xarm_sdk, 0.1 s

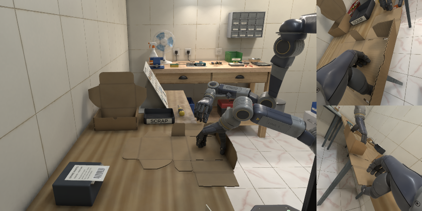R 451 -233 824, 22 42 -88, 42 77 47, 42, tips 15 19 124, 21 75 125, 4 75 125, -12 75 122, -27 77 109. L 473 44 817, 2 0 -100, -69 73 -1, 75, tips 15 -2 125, 21 -91 125, 4 -92 126, -12 -92 122, -27 -92 108. Base. Camera 699 874 1289, 0 -95 -32, -100 1 -1
right.set_servo_cartesian([451.3, -233.5, 824.3, 151.7, -0.2, 151.3])
right.set_gripper_position(368)
right.move_thumb(15.3, 18.5, 124.4)
right.move_index(20.5, 75.1, 125.1)
right.move_middle(4.1, 75.0, 125.1)
right.move_ring(-12.4, 75.4, 121.9)
right.move_little(-27.1, 77.3, 109.3)
left.set_servo_cartesian([472.6, 44.4, 817.2, -179.3, 0.7, -136.6])
left.set_gripper_position(661)
left.move_thumb(15.1, -2.1, 124.8)
left.move_index(21.4, -91.3, 125.0)
left.move_middle(4.1, -92.2, 125.7)
left.move_ring(-12.5, -92.1, 121.6)
left.move_little(-27.1, -92.3, 108.0)
base.move(0.0, 0.0, 0.0)

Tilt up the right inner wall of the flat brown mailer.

right.set_servo_cartesian([452.8, -219.0, 810.9, 151.8, -0.2, 151.3])
right.move_thumb(15.4, 18.5, 124.3)
right.move_index(20.5, 74.8, 125.0)
right.move_middle(4.1, 75.1, 125.1)
right.move_ring(-12.4, 74.6, 121.9)
right.move_little(-27.0, 77.0, 109.3)
left.set_servo_cartesian([469.2, 45.1, 801.6, -181.3, -0.1, -137.3])
left.set_gripper_position(676)
left.move_thumb(13.1, -4.3, 124.3)
left.move_index(21.3, -91.1, 125.2)
left.move_middle(5.1, -100.0, 127.1)
left.move_ring(-12.5, -92.0, 121.6)
left.move_little(-27.2, -93.9, 107.9)
base.move(-0.1, 0.0, 0.0)
